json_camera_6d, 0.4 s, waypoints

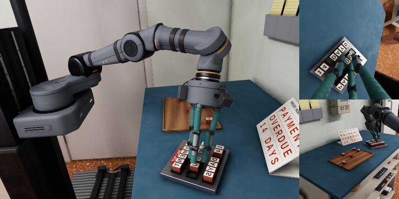R 125 151 563, -13 99 4, -51 -3 -86, 26. Base. Camera 424, -9 -91 -39
{"arm": {"position": [0.125, 0.151, 0.563], "rotation": [0.850, 0.133, -0.509, -0.509, -0.034, -0.860], "gripper": 0.026}, "base": [0.000, 0.000, 0.000]}

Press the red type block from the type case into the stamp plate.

{"arm": {"position": [0.125, 0.154, 0.564], "rotation": [0.851, 0.133, -0.508, -0.509, -0.033, -0.860], "gripper": 0.000}, "base": [0.000, 0.000, 0.000]}
